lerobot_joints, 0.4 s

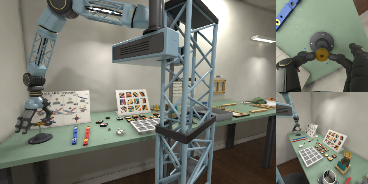R joints -48 72 -12 79 22 31 -92, 630 485 97, -1 0 -100, -46 89 0, 35, tips 0 -30 157, 30 94 176, 0 28 160, -30 95 176. Torso joints 864. Base. Camera -340 553 392, 72 -68 -12, -69 -73 0
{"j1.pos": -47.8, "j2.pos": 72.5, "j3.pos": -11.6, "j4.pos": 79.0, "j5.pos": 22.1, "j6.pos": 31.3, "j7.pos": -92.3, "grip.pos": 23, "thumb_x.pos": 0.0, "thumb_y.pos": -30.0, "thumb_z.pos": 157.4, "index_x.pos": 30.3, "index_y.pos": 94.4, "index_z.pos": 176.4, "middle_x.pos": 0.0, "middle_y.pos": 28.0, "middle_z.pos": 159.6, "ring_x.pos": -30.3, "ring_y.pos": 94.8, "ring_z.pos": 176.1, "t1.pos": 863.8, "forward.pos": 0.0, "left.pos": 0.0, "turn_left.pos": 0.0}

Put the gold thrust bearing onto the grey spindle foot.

{"j1.pos": -47.6, "j2.pos": 73.7, "j3.pos": -11.3, "j4.pos": 78.1, "j5.pos": 22.0, "j6.pos": 30.8, "j7.pos": -92.1, "grip.pos": 13, "thumb_x.pos": 0.0, "thumb_y.pos": -15.4, "thumb_z.pos": 151.4, "index_x.pos": 30.3, "index_y.pos": 94.8, "index_z.pos": 176.1, "middle_x.pos": 0.0, "middle_y.pos": 6.0, "middle_z.pos": 149.6, "ring_x.pos": -30.3, "ring_y.pos": 95.1, "ring_z.pos": 175.8, "t1.pos": 863.8, "forward.pos": 0.0, "left.pos": 0.0, "turn_left.pos": 0.0}
